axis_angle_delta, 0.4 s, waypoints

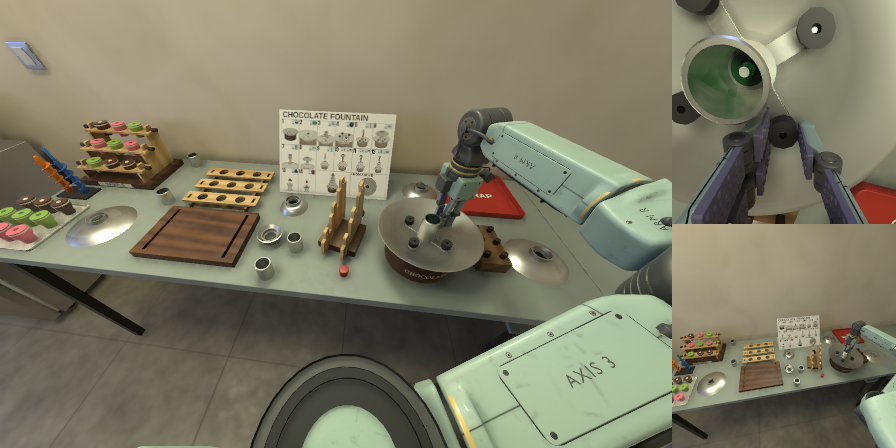R 715 -223 126, 0 0 -100, 96 29 0, 23. Base. Camera 237 10 551, 70 9 -71, 12 -99 0

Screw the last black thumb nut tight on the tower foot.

position: 0.0 -0.1 0.0; rotation: -0.18 -0.02 0.98 3.5; gripper: 3.3
base: 0.0 0.0 0.0
